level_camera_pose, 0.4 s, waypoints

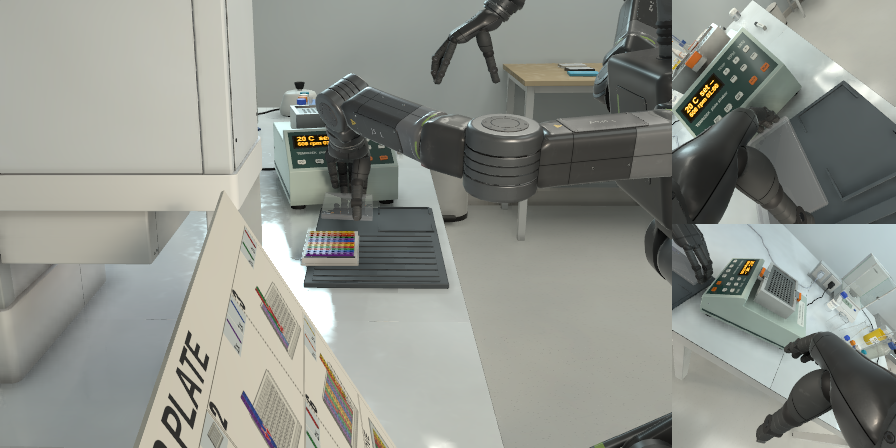R 265 221 1631, 0 100 0, -100 0 4, 96, tips 15 -12 123, 21 106 124, 4 106 125, -13 107 122, -28 104 102. L 33 394 1312, 0 100 0, -6 0 -100, 96, tips 16 23 117, 21 -116 118, 4 -117 120, -12 -116 116, -28 -107 100. Base. Camera 1280, 0 31 95, 100 1 0
R566555658500600500400500504096t500500500i500500500m500500500r500500500l500500500 L508599578500600500494500400096t500500500i500500500m500500500r500500500l500500500 B500500500

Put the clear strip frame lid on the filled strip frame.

L506597560498600502494502400096t496497500i500509504m500504501r500503502
